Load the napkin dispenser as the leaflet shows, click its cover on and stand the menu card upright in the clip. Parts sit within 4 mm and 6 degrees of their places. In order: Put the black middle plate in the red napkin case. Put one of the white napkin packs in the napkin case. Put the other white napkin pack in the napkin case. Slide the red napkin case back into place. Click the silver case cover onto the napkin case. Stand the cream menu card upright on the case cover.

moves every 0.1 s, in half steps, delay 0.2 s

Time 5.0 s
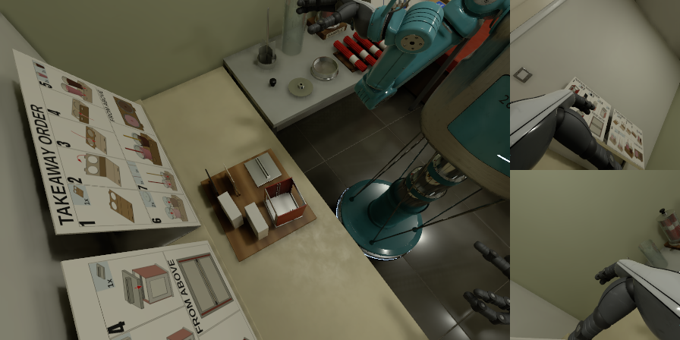C564 R525592388401511490492518598096t515488623i521606624m504606625e585651390 L595626261424496565559537572096t515512623i521394624m504394625e716644253

hold
B502497500
B509489500
B518478500
B526467500
B531459500
B535454500
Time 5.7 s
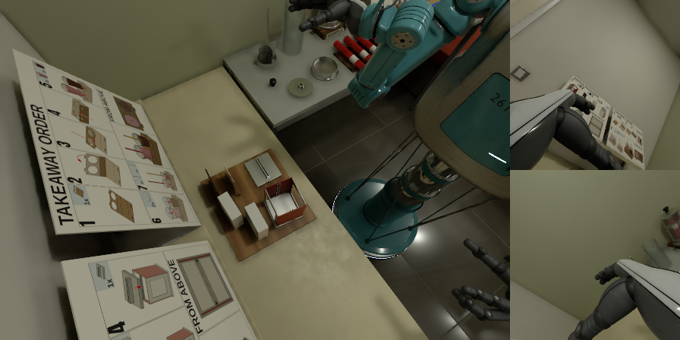C564 R516592391401511490492518598096t515488623i521606624m504606625e575651393 L585626264424496565559537572096t515512623i521394624m504394625e706644256

B537452500
B536453500
B533457500
B528464500
B521473500
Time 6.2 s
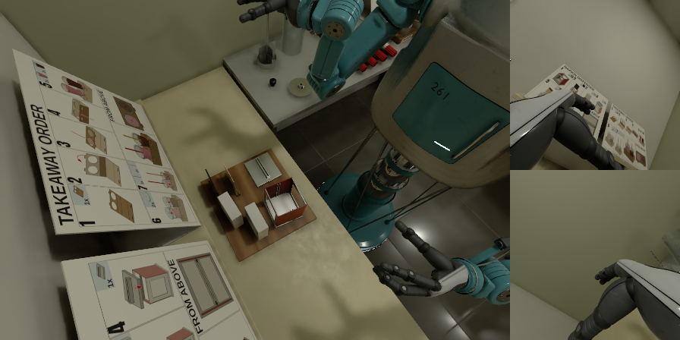C564 R484593401401511490492518598096t515488623i521606624m504606625e545651402 L554627273424496565559537572096t515512623i521394624m504394625e675644265

B513483500
hold
hold
hold
hold
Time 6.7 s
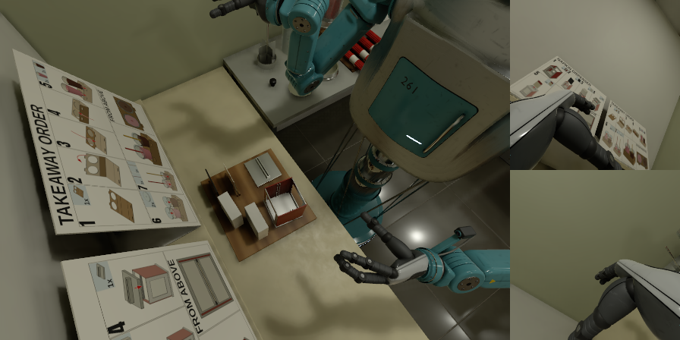C564 R474593404401511490492518598096t515488623i521606624m504606625e534651406 L544627276424496565559537572096t515512623i521394624m504394625e665644268

hold
hold
hold
R500500498
R495512493501494496500t500506501i500494501m500494500
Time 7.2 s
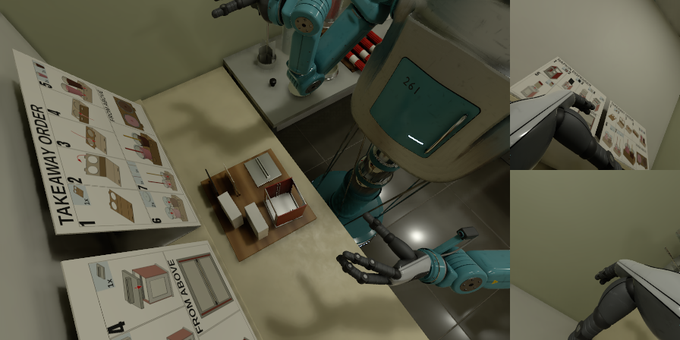C564 R475593404401511490492518598096t515488623i521606624m504606625e535651405 L545627276424496565559537572096t515512623i521394624m504394625e666644268

R489524483502486492500t500511501i500489501m500488500
R485534474505478489500t500511501i500488501m500488500
R483544467507472487500t500512500i500489500m500488500
R482550463507468485500t500512500i500489500m500488500
R482550463507466485500t500512500i500490500m500488500e524516530
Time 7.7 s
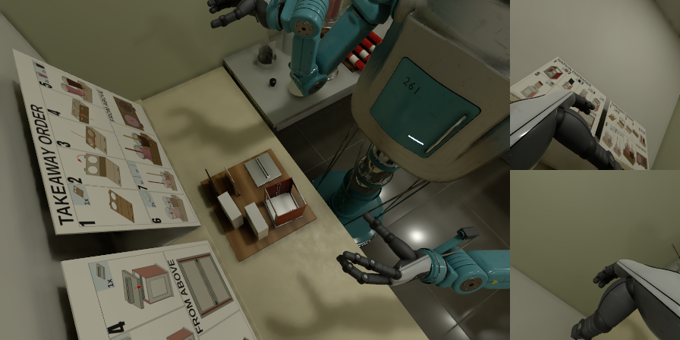C564 R473598399404518479482517597079t515499624i521593626m504594625e537653406 L545626276424496565559537572096t515512623i521394624m504394625e666644268

R483550465507466485500t500512500i500489500m500488500e521514533
R487550468509466486500t500504500i500498500m500499500e521512533
R487550468509466488500t501517498i500489499m500495499e521510533
R487548468511466488500t500501500i500496500m500496500
R487548468511466488500t500501500m500498500
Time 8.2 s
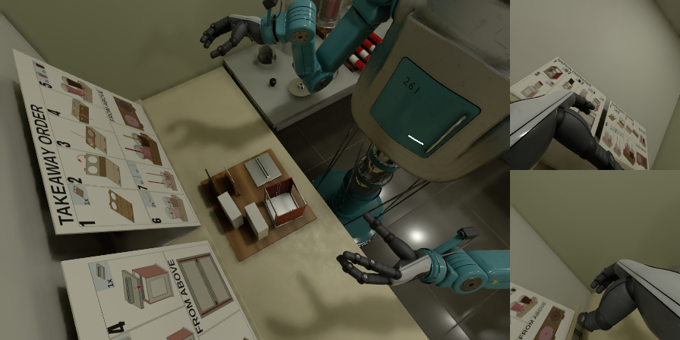C564 R469612389418532453455514588050t515515624i521580626m504580625e544657413 L545626276424496565559537572096t515512623i521394624m504394625e666644268

R487548468510466490500i500501500m500498500
R487548468512466491500
R489546469512466491500
R489548469512466491500e497494538
R489548467514466493500
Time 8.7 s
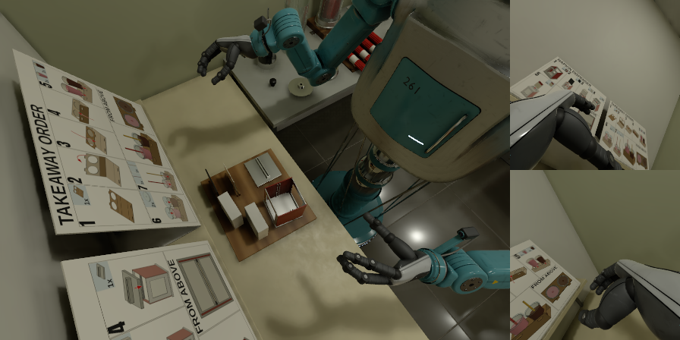C564 R466625380439545435431511572041t515519624i521575625m504575625e548659422 L545626276424496565559537572096t515512623i521394624m504394625e666644268

R489548467513466495500
R487548466513466495500
R487548466515466495500
R487548466515466495500
R487548466515466495500
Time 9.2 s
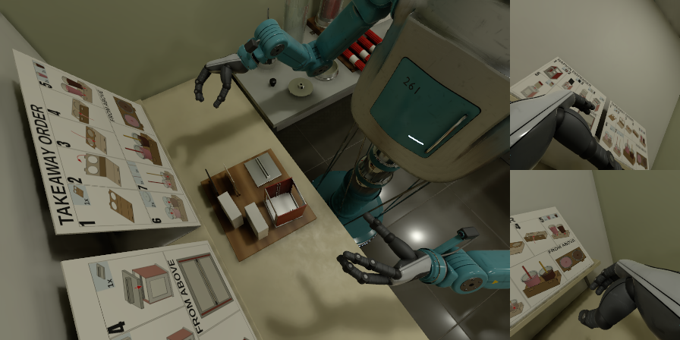C564 R464639370464557426413508549041t515519624i521575625m504575625e546657430 L545626276424496565559537572096t515512623i521394624m504394625e666644268

R487548466515466497500
R487548466515466499500
R488550464516466500500
R488550462516466502500
R488548462516466502500
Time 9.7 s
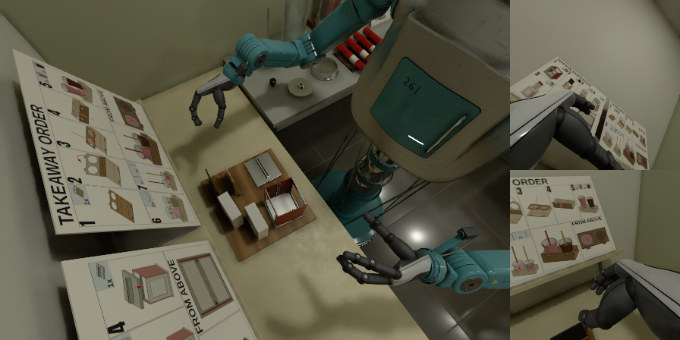C564 R461652361489568428402506521041t515519624i521575625m504575625e541652435 L545626276424496565559537572096t515512623i521394624m504394625e666644268

R488548462516466502500
R488550462516466504500
R488552462515466505500
R490552465515468505500
R491550465513468505500
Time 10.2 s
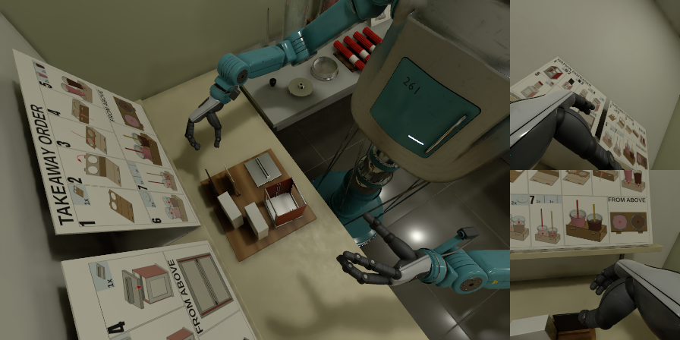C564 R459666352509578438401503490041t515519624i521575625m504575625e532647432 L545626276424496565559537572096t515512623i521394624m504394625e666644268

R493548466513470507500
R496540472511476507500
R498530481507482504500
R498516489
hold
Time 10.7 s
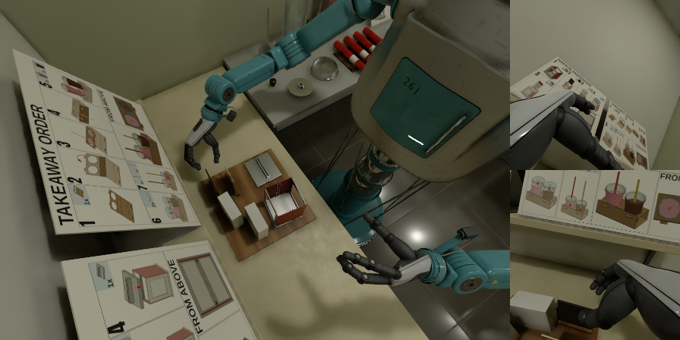C564 R457679344520586452407501464041t515519624i521575625m504575625e525643424 L545627276424496565559537572096t515512623i521394624m504394625e666644268

hold
hold
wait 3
R500514490503492503500t500505500i500495500m500496500
R501530478505486505500
R502544472505486505500i500495500m500496500
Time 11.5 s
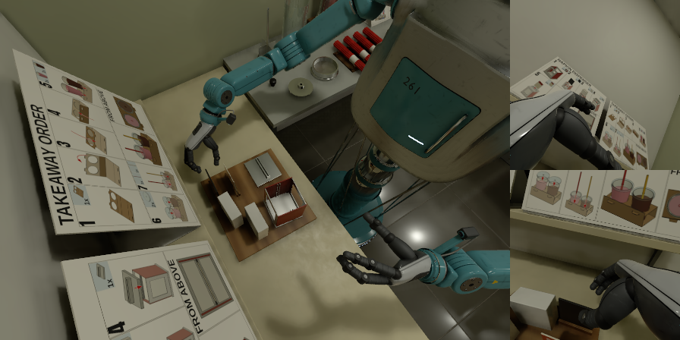C564 R457681343520586454408501461039t515520624i521574625m504574625e524643422 L545626276424496565559537572096t515512623i521394624m504394625e666644268

R504554472505488503500t500504500i500495500m500496500
R505554479t500504500i500495500m500496500
R505546487t500504500i500495500m500496500
R503528495t500504500i500495500m500496500
Rt499504500i500495500m500496500
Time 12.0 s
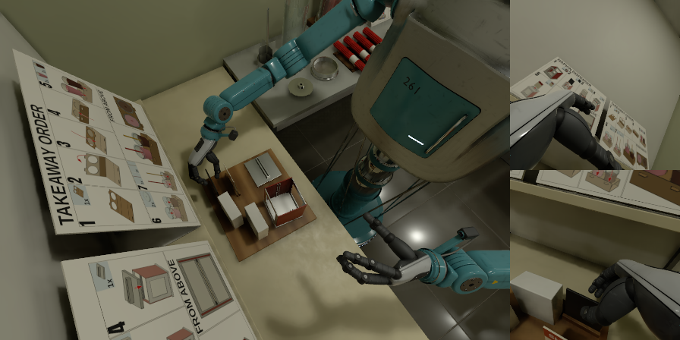C564 R458692337522588458412500453026t516526624i521566625m504568625e524643415 L545627276424496565559537572096t515512623i521394624m504394625e666644268

Rt499504500i500495500m500496500
Rt500504500i500495500m500496500
Rt500504500i500495500m500496500
Rt500504500i500494500m500495500
Rt500505500i500494500m500495500
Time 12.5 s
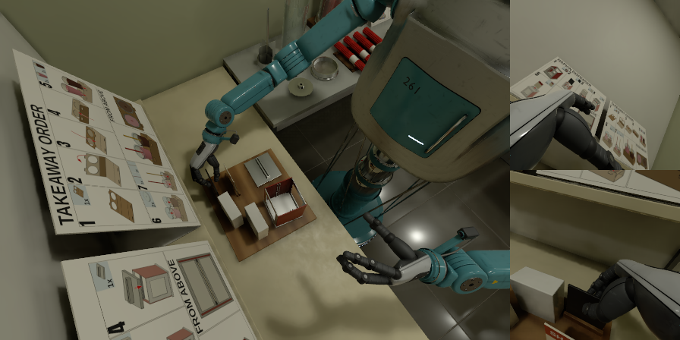C564 R458694337522588458411500453013t515532624i521558626m504562625e525644414 L545626276424496565559537572096t515512623i521394624m504394625e666644268

Rt500505500i500494500m500495500
Rt500505500m500495500
Rt500500499i500498499m500495500
Rt500502499i500496499m499500500
Rt502518493i499486494m500497497
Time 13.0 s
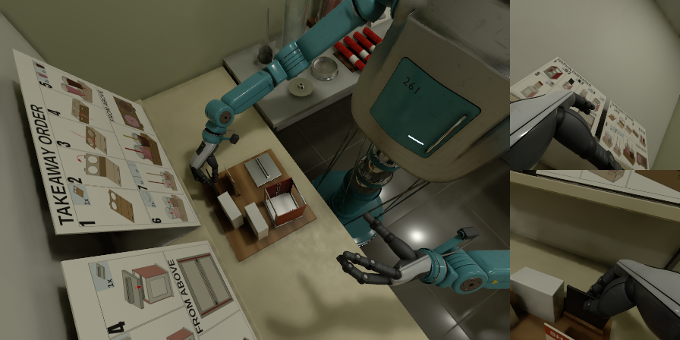C564 R458694337522588458411500454002t515537625i521552626m504554625e525644414 L545626276424496565559537572096t515512623i521394624m504394625e666644268

Rt504534484i497477488m501491494
R500500500500498500500t506543475i495470483m501487493
Rm501489494
Rt506541476m501489494
Ri496469482
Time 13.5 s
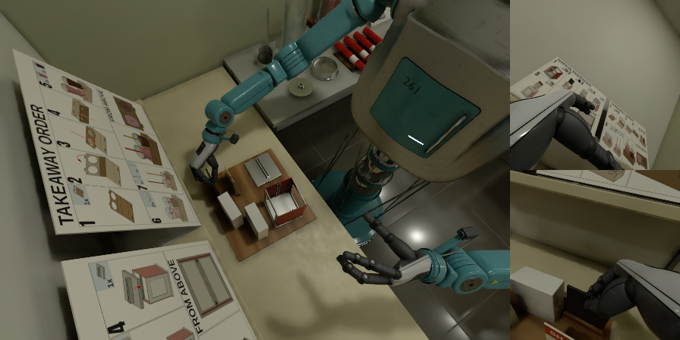C564 R458694337522588458412500453000t515539624i522551626m504552624e524644414 L545626276424496565559537572096t515512623i521394624m504394625e666644268

Rt508540476i496473485
hold
hold
Rt507540476
hold
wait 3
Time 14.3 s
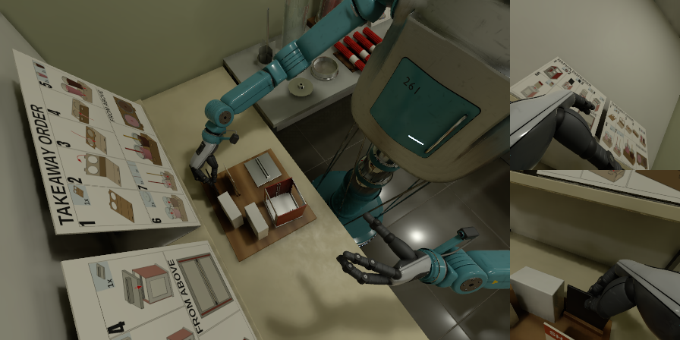C564 R458694337522588458412500453000t515539624i522551626m503552624e524644414 L545626276424496565559537572096t515512623i521394624m504394625e666644268

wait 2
R500482500
R502464500
R501448504502500502500
R502442509
R511428515503502507500
R520416521506504510500
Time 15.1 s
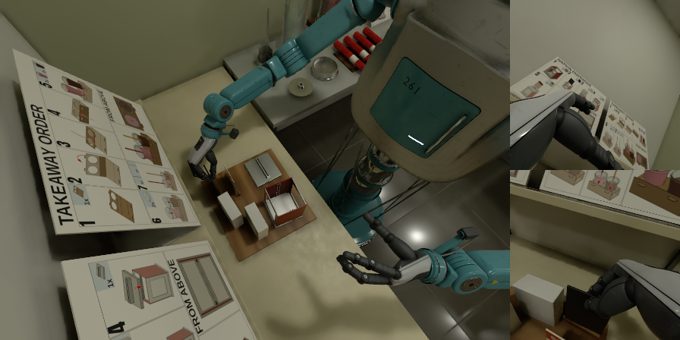C564 R458687337521589459412499453000t515539624i522551626m503552624e524643416 L545626276424496565559537572096t515512623i521394624m504394625e666644268

R531412515506504512500
R542418503502504509500
R556432490
R568448481498502502500
R582464471498504500500e516514502
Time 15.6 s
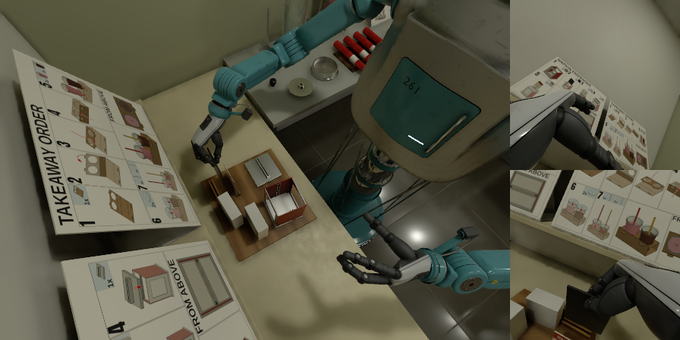C564 R466666340512591461410493456000t515539624i522551626m503552624e524642425 L545626276424496565559537572096t515512623i521394624m504394625e666644268

R591478467497504497500
R596486464497502497500
R597490462497502495500
R597492462497502495500
R596496464497504497500
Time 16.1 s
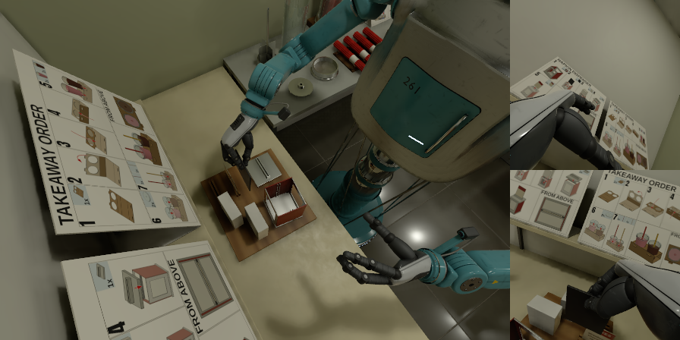C564 R488658332511590458409492459000t515539624i522551626m503552624e529647425 L545627276424496565559537572096t515512623i521394624m504394625e666644268

R594504466497502497500
R587510468497502497500
R567514474497502497500
R547514482
R525508489
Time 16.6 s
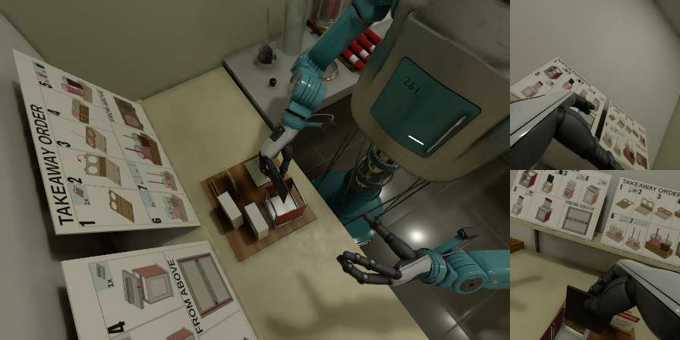C564 R514659322512588455408494462000t515539624i522551626m503552624e541655416 L545626276424496565559537572096t515512623i521394624m504394625e666644268

hold
hold
hold
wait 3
R500502502498504500500
R499506504496508499500
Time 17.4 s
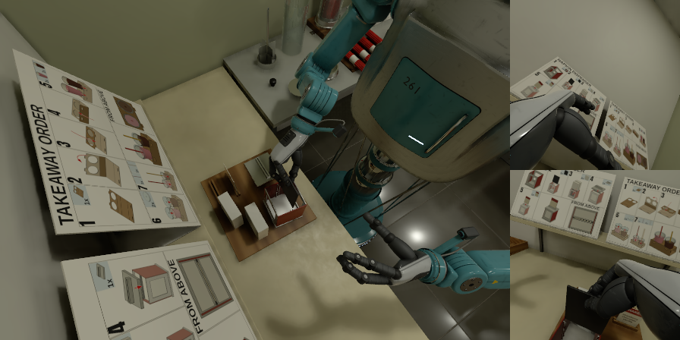C564 R517660321513588455408494462000t515539624i522551626m503552624e542656415 L545626276424496565559537572096t515512623i521394624m504394625e666644268

R502510502496508499500
R500510502
R500510500
R498510500
R500510500
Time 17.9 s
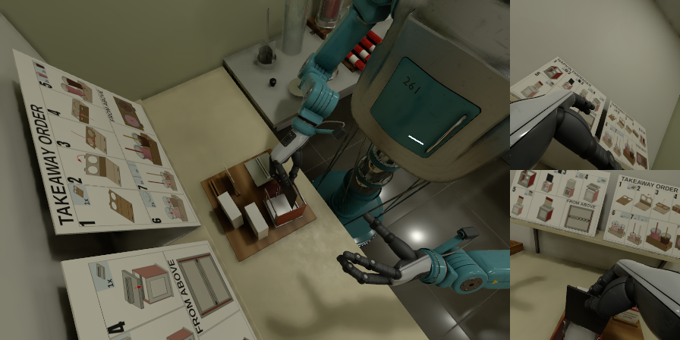C564 R517662321511587452406494467000t515539624i522551626m503552624e545658416 L545626276424496565559537572096t515512623i521394624m504394625e666644268

R500508500
R500508500
R500508500
R500508500
R500508500
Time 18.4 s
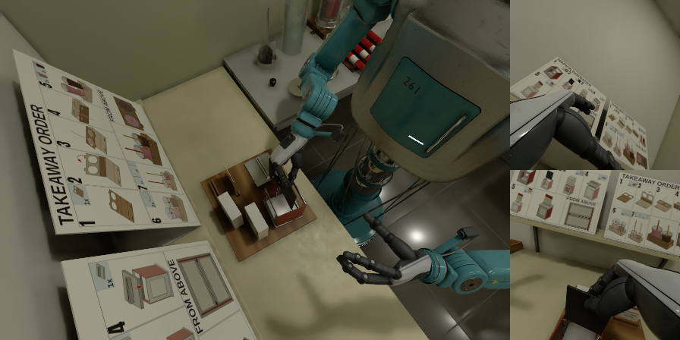C564 R517665321511587452406494466000t515539624i522551626m503552624e546658417 L545626276424496565559537572096t515512623i521394624m504394625e666644268

R502506502
R502504502
R500500500
hold
hold
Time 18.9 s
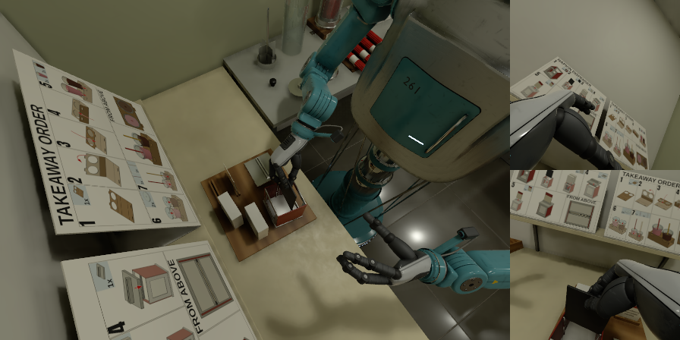C564 R517666321511587452406494466000t515539624i522551626m503552624e547658418 L545626276424496565559537572096t515512623i521394624m504394625e666644268

R500524500e502500511
R500548500
R502566502
R502570502
R500572500
R500570500
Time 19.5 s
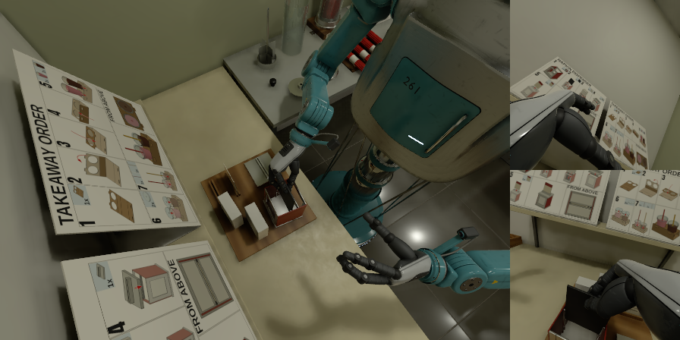C564 R517678321511587452406494466000t515539624i522551626m503552624e550659422 L545626276424496565559537572096t515512623i521394624m504394625e666644268

R500564500
R500550500
R502528502
R500510502
hold
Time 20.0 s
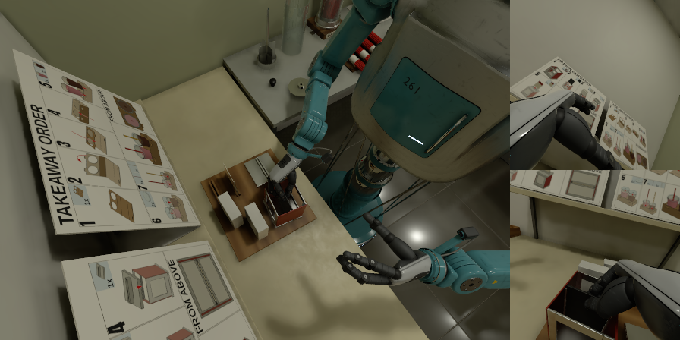C564 R517692321511587452406494466000t515539624i522551626m503552624e554661423 L545626276424496565559537572096t515512623i521394624m504394625e666644268

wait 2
R502500500t504522491i498486494m501494497
R504500501t500501500i500499500m500499500
Rt500499500i500501500m500501500
Rt500499500i500501500m500501500
Rt500498499i500501499m500501499
R502498500t500497499i500501499m500502499
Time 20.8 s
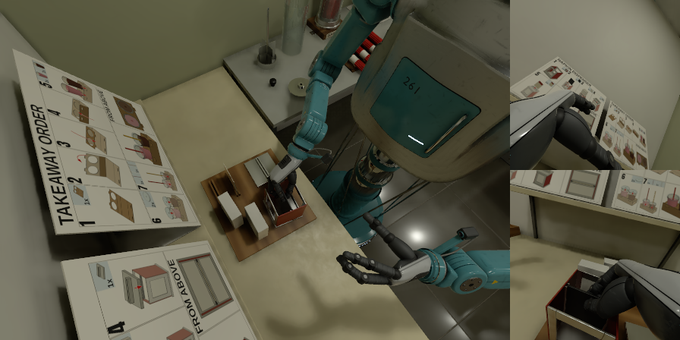C564 R517692321511587452406494467002t515538624i522554627m503555625e554661423 L545627276424496565559537572096t515512623i521394624m504394625e666644268

R502484500t500495500i500509499m500506500e489498504
R500468500t500497501i499508499m500507501
R498454500m501505501
R500450500i499500500m501500501
R500466500i500498500m501498500
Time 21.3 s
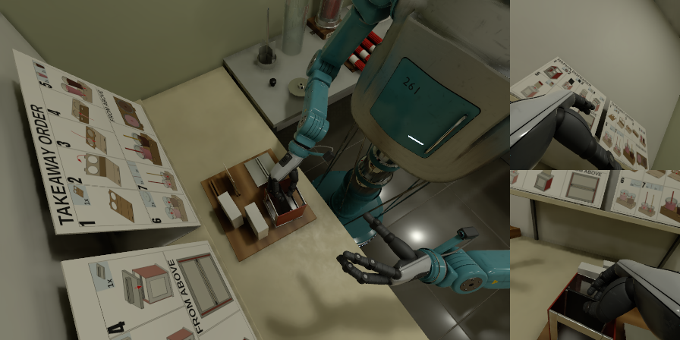C564 R517688322511587452406494467013t515533624i521562625m503562625e553660424 L545626276424496565559537572096t515512623i521394624m504394625e666645268

hold
hold
R500500500
hold
R491496494504498501500t500494500i500505500m500506500
R473490482510496500500t500488500i500511500m500512500
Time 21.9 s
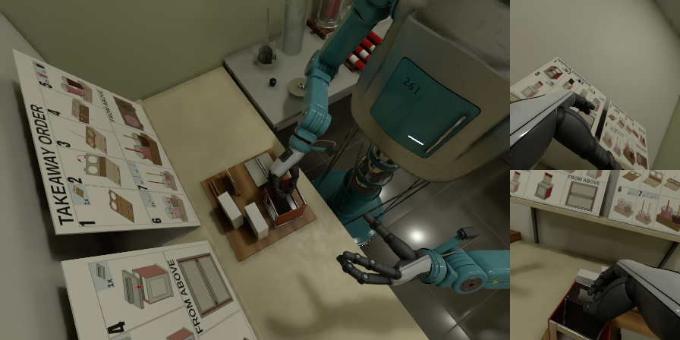C564 R517683322511587452406494466012t515533624i521561625m504560625e551660423 L545626276424496565559537572096t515512623i521394624m504394625e666645268

R450486466518492502500t500484500i500516500m500516500
R429486451524490503500t500483500i500517500m500517500
R422492445528488504500m500511500
R428500449526488504500
R443512461521490507500
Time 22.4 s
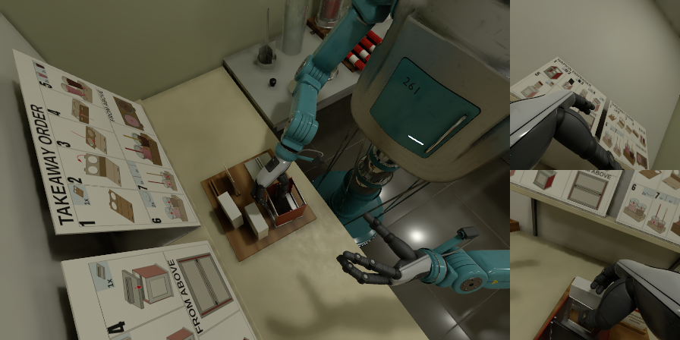C564 R503680313512594469409498459053t515513625i521581625m504581625e538654407 L545626276424496565559537572096t515512623i521394624m504394625e666645268

R463524473515492507500
R481524485509496506500
R493514494
hold
hold
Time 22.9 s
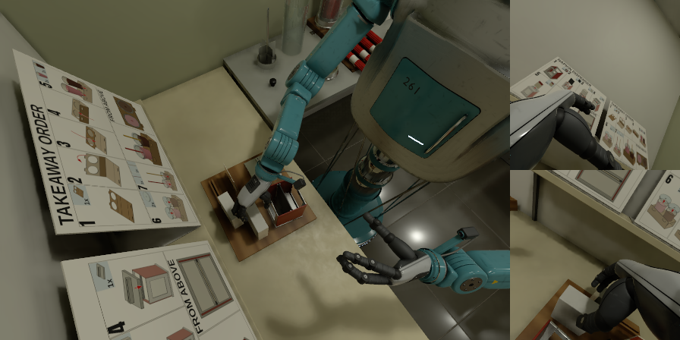C564 R494685307510598481411500454056t515511624i521583625m504583625e533649397 L545627276424496565559537572096t515512623i521394624m504394625e666645268

hold
hold
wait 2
R499516496t500507500i500495500m500495500
R500534492e501498494
R502540492502498500500i500495500m500495500
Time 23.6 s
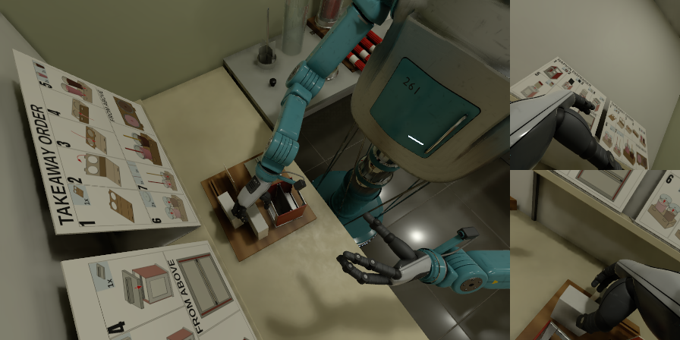C564 R494685307509598481411500454056t515511624i521583625m504583625e533649397 L545626276424496565559537572096t515512623i521394624m504394625e666645268

R501534496t500504500i500495500m500495500
R503522497t500504500i500495500m500495500
R500508498i500495500m500495500
Rt500504500i500496500m500495500
Rt500504500i500496500m500495500
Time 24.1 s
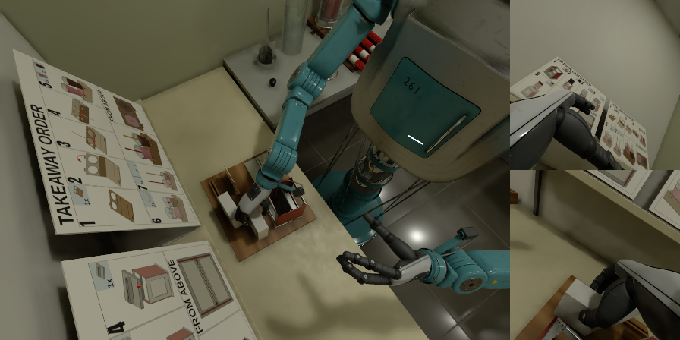C564 R495693305510598482412500453039t515520625i521574625m504574625e534649396 L545627276424496565559537572096t515512623i521394624m504394625e666644268

Rt500504500i500496500m500495500
Rt500499500i500496500m500500499
Rt500506499i500498500m500498499
Rt501512498i500496499m500497499
Rt501517496i500493498m500495499
hold
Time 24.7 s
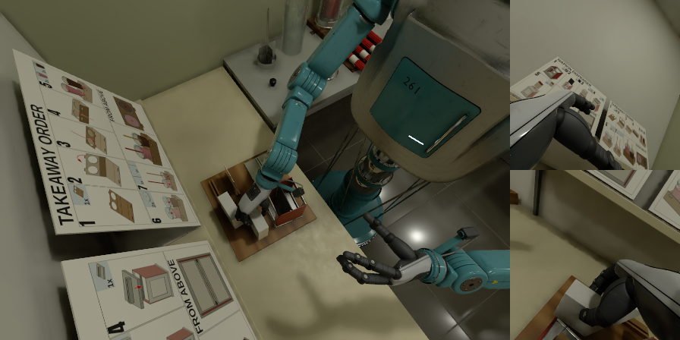C564 R494693305509598482412500453033t515521625i521569626m504570625e534649396 L545626276424496565559537572096t515512623i521394624m504394625e666644268

Ri499490497m500493498
R502488500i499490498
R503468503
R509440506498502502500
R518416512497506505500
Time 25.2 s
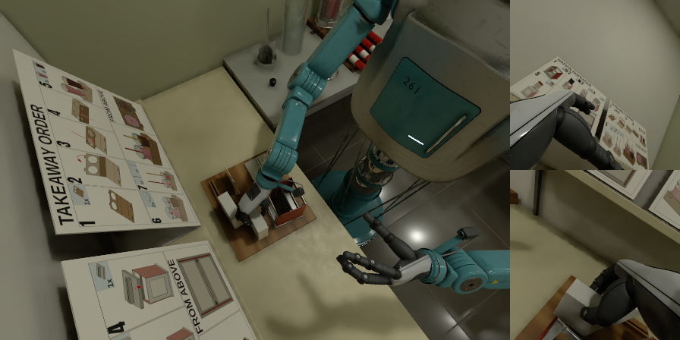C564 R495692305510598482412500453030t515524624i521569625m504569625e534649396 L545627276424496565559537572096t515512623i521394624m504394625e666644268

R521400517496506507500
R517392516496506509500
R519398517496506509500
R525414518497506505500e486490497
R538436523
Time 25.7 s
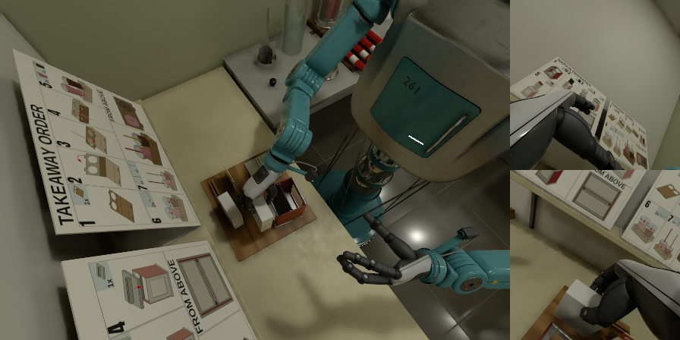C564 R498670308504598478410494457030t515524624i521569625m504569625e533648398 L545626276424496565559537572096t515512623i521394624m504394625e666644268

R553460530503504497500
R567484538506504493500
R580504545507504489500
R577514542506502491500
R560516534504502493500
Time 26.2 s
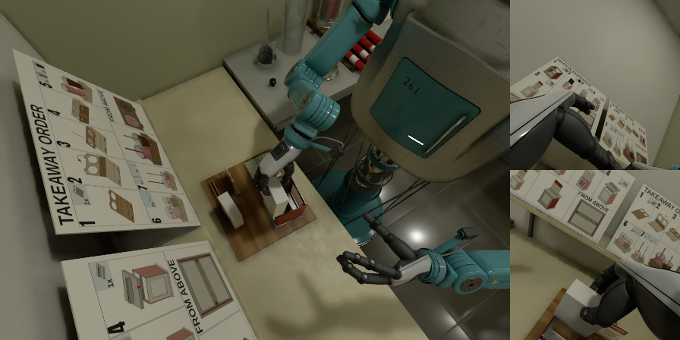C564 R512656317503598478408494461030t515524624i521569625m504569625e534650400 L545626276424496565559537572096t515512623i521394624m504394625e666644268

R538512521503502495500
hold
R504502501
hold
hold
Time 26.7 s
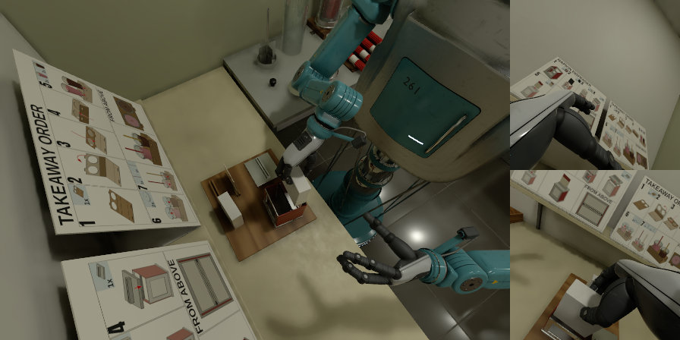C564 R523658323507598480407499463030t515524624i521569625m504569625e538653402 L545626276424496565559537572096t515512623i521394624m504394625e666644268

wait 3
R500502500
R500506500500498500500
R500510500500496502500
R500512500
R500512500
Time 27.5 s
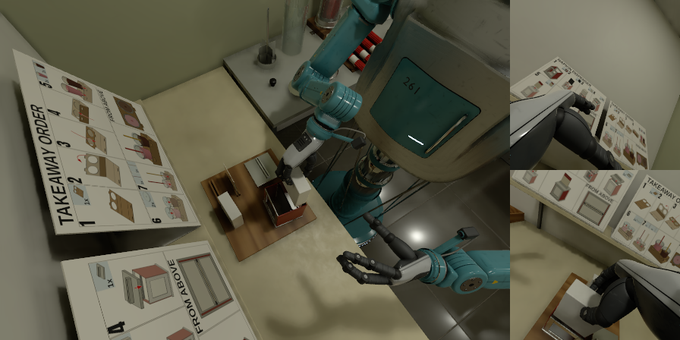C564 R523659323507598481408499462030t515524624i521569625m504569625e538653402 L545626276424496565559537572096t515512623i521394624m504394625e666644268

R500510500
R500508500
R500508500
R500508500
R500510500e496498507
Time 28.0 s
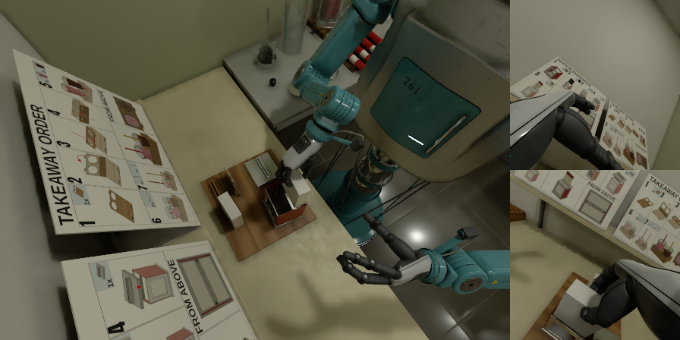C564 R523662323507598481408499461030t515524624i521569625m504569625e539654404 L545626276424496565559537572096t515512623i521394624m504394625e666644268

hold
hold
R500500500
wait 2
R500518500
R500538500t500515497
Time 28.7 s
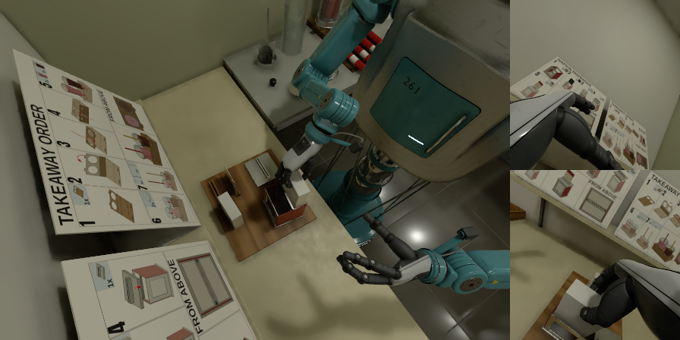C564 R523664323507598481408499461030t515524624i521569625m504569625e539654405 L545627276424496565559537572096t515512623i521394624m504394625e666644268

R500552500500500498500
R498556500
R500560500500500498500
R500558502
R500550502
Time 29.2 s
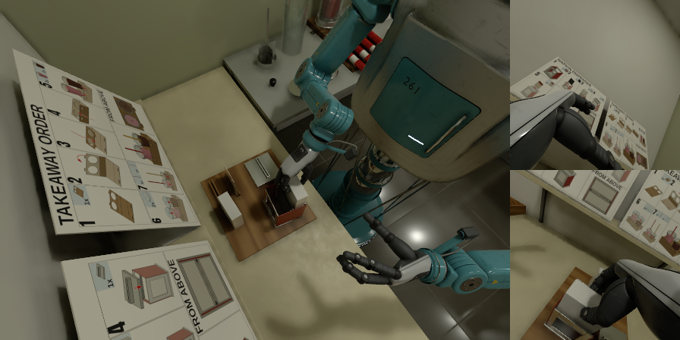C564 R523674323508598481408500461030t515523624i521569625m504569625e542656409 L545626276424496565559537572096t515512623i521394624m504394625e666644268

R500538500
R500520500
hold
hold
R500500500500500498500
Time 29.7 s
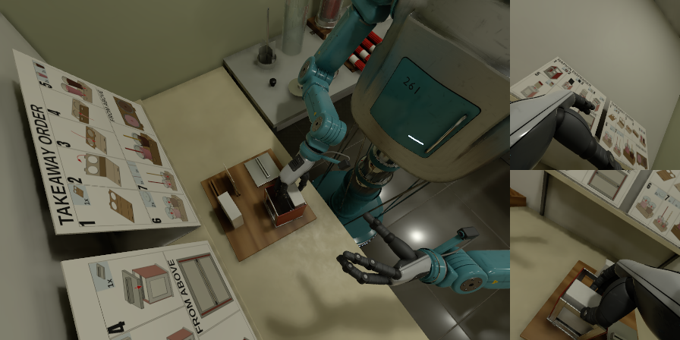C564 R523685323508598481408500461030t515523624i521569625m504569625e545658413 L545626276424496565559537572096t515512623i521394624m504394625e666644268

hold
hold
R500502500t500508499i500495499m500497500
R500500500t500500499i500499500m500499500
R500486502t500499500i500501500m500501500
